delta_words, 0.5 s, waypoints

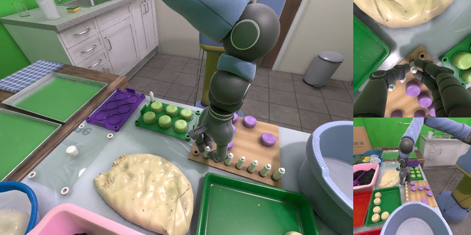R 94 459 291, -3 100 6, -44 -7 89, 6, tips 0 -15 177, 15 14 179, -15 13 179. Camera 520, -2 72 69, 100 2 0

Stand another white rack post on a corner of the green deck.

R up 12 close 6t500504498i500496498m500495498
